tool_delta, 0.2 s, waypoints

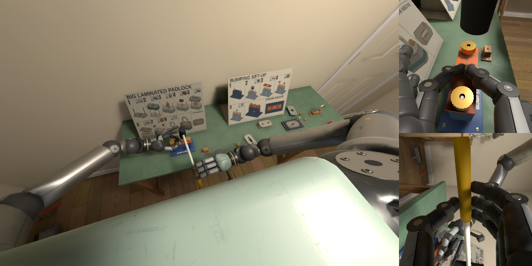R -7 573 152, -93 14 -34, -10 -99 -14, 12, tips 0 -16 145, 23 15 146, 0 14 147, -23 13 146. L -117 647 343, 89 34 31, 32 4 -95, 0, tips 0 8 144, 23 -77 146, 0 -6 147, -23 -77 145. Base. Head -16 58. Camera 1600, 0 85 52, 100 0 0

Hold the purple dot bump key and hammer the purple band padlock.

R501500495500500500488t500522490i500489496m500486494r500489495 L500501500500500500500t500484491i500500500m500529482r500500500 B500500500 E501500
